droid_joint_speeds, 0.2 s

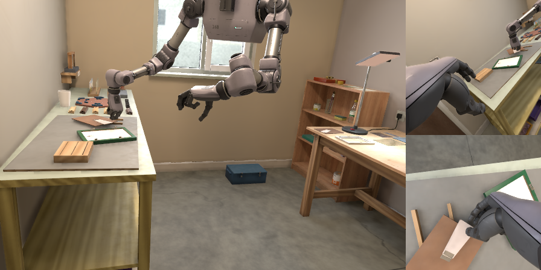R joints -11 36 86 34 -76 -91, 292 -564 78, -2 -64 -77, 2 77 -64, 15, tips 15 31 125, 22 62 125, 5 61 125, -11 40 67, -27 38 59. L joints 23 9 86 69 -88 -57, 537 134 261, -1 -45 -89, -34 84 -42, 66, tips 15 -6 124, 24 -88 125, 5 -87 125, -11 -40 66, -27 -38 59. Torso joints 768. Base. Camera 1416 721 496, -82 -50 -29, -54 84 8

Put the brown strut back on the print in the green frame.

[0.32, -0.27, -0.69, -0.22, 0.29, -0.37, 0.85, 0.000, 0.000, 0.000, 0.000, 0.000, 0.000, 0.000, 0.000, 0.000, 0.000, 0.000, 0.000, 0.000, 0.000, 0.000, 0.00, 0.00, 0.00, 0.00, 0.00, 0.00, 0.31, 0.000, 0.000, 0.000, 0.000, 0.000, 0.000, 0.000, 0.000, 0.000, 0.000, 0.000, 0.000, 0.000, 0.000, 0.000, 0.000, 0.000, 0.000, 0.00]
